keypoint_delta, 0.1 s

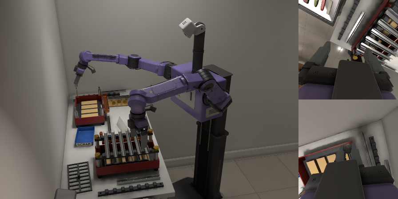R -535 897 2013, -42 91 -2, -6 0 100, 19. L -56 813 1163, 0 100 0, -49 0 87, 94. Base. Camera 1975, 0 46 89, 100 1 0

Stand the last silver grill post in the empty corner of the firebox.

R499512500501499504501499494 L500500500
